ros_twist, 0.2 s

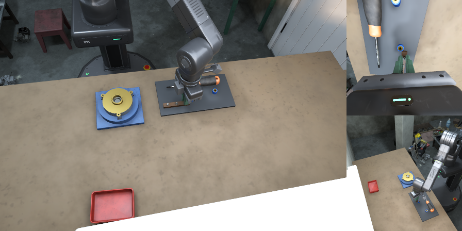R 562 281 38, 0 0 -100, 97 23 0, 8. Base. Camera 986 120 750, -46 13 -88, 18 98 6

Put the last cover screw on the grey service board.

twist: {linear: {x: 0.003, y: 0.001, z: -0.022}, angular: {x: 0.00, y: 0.00, z: 0.00}}
gripper: {position: 0.000}
cmd_vel: {linear: {x: 0.000, y: 0.000}, angular: {z: 0.00}}
